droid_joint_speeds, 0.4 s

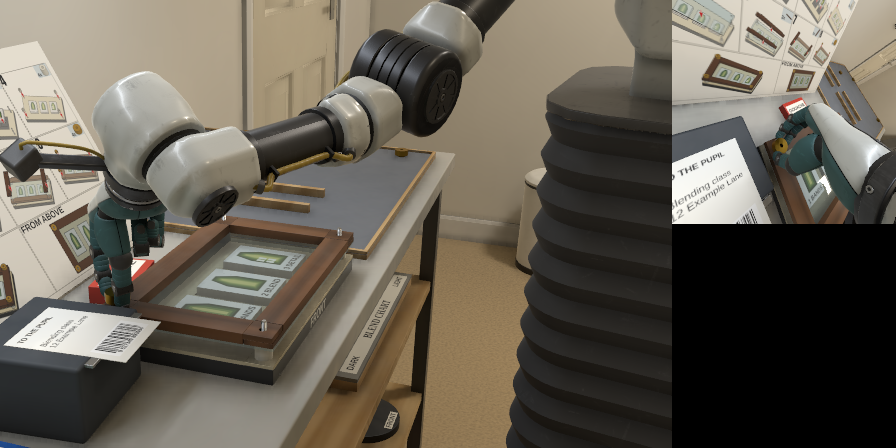R joints 49 16 39 -24 -104 113, 505 -484 70, 1 0 -100, -63 -78 0, 17, tips 14 30 124, 24 62 125, 6 61 125, -10 43 56, -22 42 51. Torso joints 389. Base. Camera 1090 42 434, -84 -41 -35, -44 90 3

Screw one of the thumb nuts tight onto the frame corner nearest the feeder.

[-0.13, 0.00, 0.23, -0.03, 0.03, -0.24, 0.84, -0.010, -0.038, 0.010, 0.003, 0.020, 0.006, 0.001, 0.019, 0.008, 0.000, 0.000, 0.000, 0.000, 0.000, 0.000, 0.000, 0.000, 0.000, 0.000]
